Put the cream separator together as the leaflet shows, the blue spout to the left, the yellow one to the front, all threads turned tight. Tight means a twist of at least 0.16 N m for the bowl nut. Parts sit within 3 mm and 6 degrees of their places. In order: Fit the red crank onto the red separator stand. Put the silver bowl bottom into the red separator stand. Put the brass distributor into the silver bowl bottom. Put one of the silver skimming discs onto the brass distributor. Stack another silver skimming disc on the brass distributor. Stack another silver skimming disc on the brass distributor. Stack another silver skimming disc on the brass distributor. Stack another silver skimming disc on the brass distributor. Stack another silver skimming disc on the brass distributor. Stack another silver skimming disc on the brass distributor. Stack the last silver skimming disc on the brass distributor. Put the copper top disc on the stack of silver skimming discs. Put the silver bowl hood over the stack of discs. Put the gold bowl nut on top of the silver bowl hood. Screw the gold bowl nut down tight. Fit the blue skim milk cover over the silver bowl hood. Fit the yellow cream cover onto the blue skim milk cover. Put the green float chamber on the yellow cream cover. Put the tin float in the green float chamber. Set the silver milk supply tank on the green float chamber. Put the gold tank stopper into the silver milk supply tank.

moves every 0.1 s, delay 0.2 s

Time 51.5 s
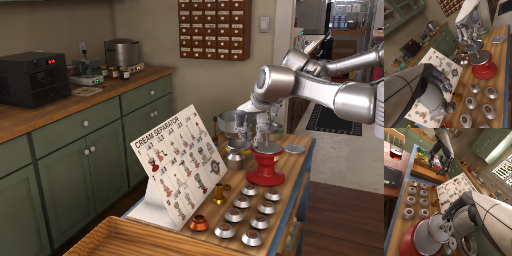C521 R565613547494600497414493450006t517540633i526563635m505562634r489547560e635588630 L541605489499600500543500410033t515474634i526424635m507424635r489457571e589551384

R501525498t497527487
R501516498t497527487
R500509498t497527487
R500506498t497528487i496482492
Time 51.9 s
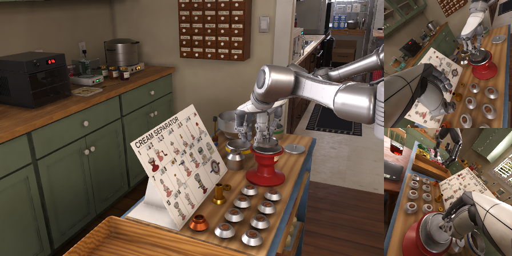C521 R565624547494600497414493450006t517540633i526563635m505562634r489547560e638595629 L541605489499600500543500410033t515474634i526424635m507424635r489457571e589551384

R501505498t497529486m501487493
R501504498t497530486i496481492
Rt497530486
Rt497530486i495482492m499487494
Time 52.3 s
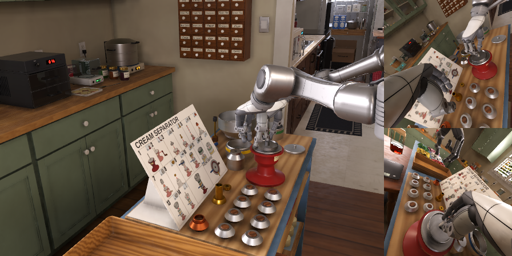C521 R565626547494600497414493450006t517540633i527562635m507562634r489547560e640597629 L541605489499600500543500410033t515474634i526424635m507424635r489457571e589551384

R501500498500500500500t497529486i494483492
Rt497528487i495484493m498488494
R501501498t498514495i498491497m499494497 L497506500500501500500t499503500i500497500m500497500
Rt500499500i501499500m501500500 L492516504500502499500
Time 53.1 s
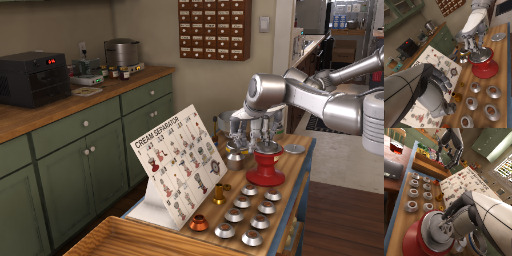C521 R565626547493600497414493450010t517538633i528563635m507564635r489547560e640597629 L536612492501600500540499408039t514477634i526422635m507422635r489457571e586557387

R501493498t499496500i500506500m501505500 L477540517500505501500
R501479498t498490500i499510500m500509500r500498505 L476541517500505501500
R501463501i498509500m500511499r500497507e496474514 L477540516500505500500
R503452504500501500500m499505500r500497507e496466517 L479537515501505500500
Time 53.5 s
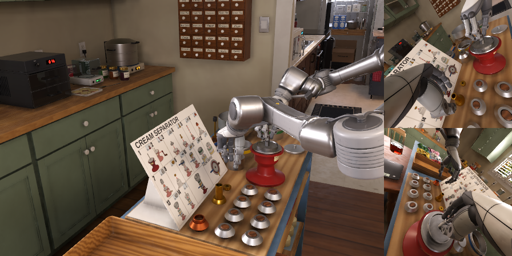C521 R565623547493600497414493450019t516534633i528569635m508569635r489546561e639595629 L525631500501600500532499405039t514477634i526422635m507421635r489457571e577575400

R508451513500502499500r500499506 L482531513501504501500
R515457524500504499500t500500501m499498501 L486524509500503502500
R521470535501505498500t500500501r500500503 L492515505
R525486543501506498500 L497507501
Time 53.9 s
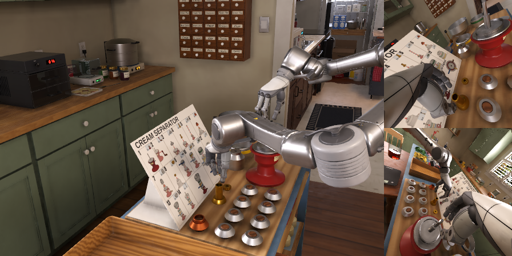C521 R567605551493600497413493452031t515528633i526574635m507575635r489543569e636585633 L518643506501600500527500404039t514477634i526422635m507421635r489457571e574582408

R527498546501506497500
R528506547501507497500 L500501498501500500500
R527509547501507497500
R527510548501507497500
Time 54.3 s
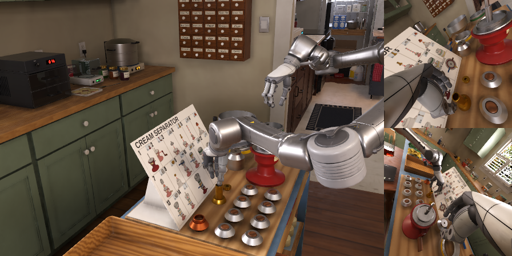C521 R577600570496600498409495459030t515528634i526574635m507574636r489543571e649578646 L516646507500600500526500403039t514477634i526422635m507421635r489457571e573584411

R527509547501506498500
R527509545501506498500
R523508538501506498500
R517506529501505498500
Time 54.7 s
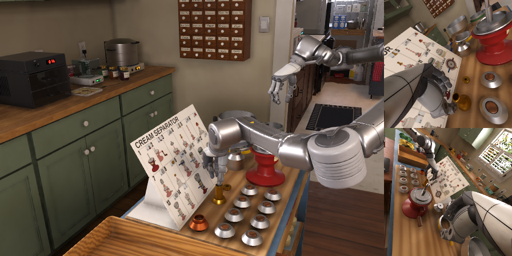C521 R588604590498600499405498468030t515528634i526574635m507574636r489543571e670575656 L516646507500600500526500403039t514477634i526422635m507421635r489457571e573585410

R510504517
R504502506
hold
hold
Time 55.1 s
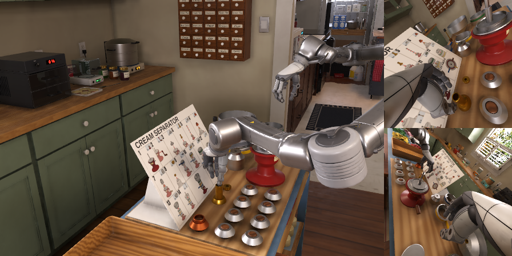C521 R594606602500600499404500473030t515528634i526574635m507574636r489543571e685571661 L516646507500600500526500403039t514477634i526422635m507421635r489457571e573585410

hold
hold
hold
L500500499
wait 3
L503509499
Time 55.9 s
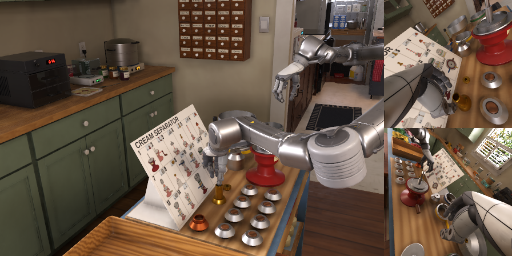C521 R594606602500600500404500473030t515528634i526574635m507574636r489543571e686571661 L516646507500600500526500403039t514477634i526422635m507421635r489457571e573584411

L506518500
L505520500
L502516499
L500512499
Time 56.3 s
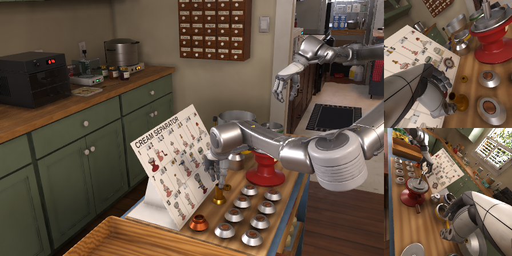C521 R594606602500600500404500473030t515528634i526574635m507574636r489543571e686571661 L518650507501600500526500403039t514477634i526422635m507421635r489457571e574586411

L500509499
L500506498
L501503498
hold
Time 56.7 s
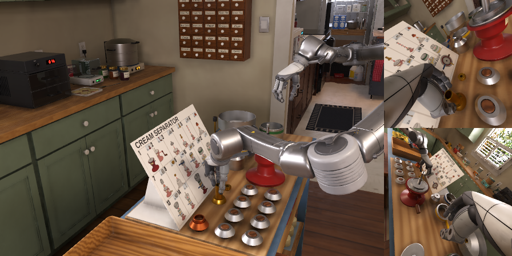C521 R594606602500600500404500473030t515528634i526574635m507574636r489543571e686571661 L518654508500600500526500403039t514477634i526422635m507421635r489457571e574589412

hold
L500501498499499501500t500498500i500501500m500502500
Lt501495500i500504500m500506500
L500500499t501492500i500508500m500509500
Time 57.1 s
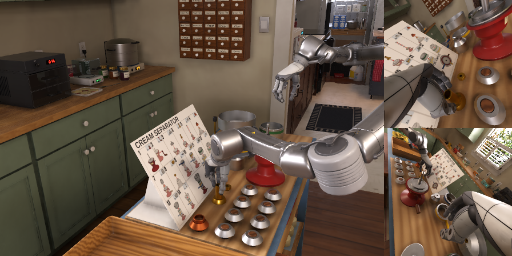C521 R594606602500600500404500473030t515528634i526574635m507574636r489543571e686571661 L518654507500600500526500404039t514477634i526422635m507421635r489457571e574589412

L500500499t502490500i500510500m500510500
Li500506501m500505500
Lt500498500i500504500m500504500
Lt500496498i499502499m500504498
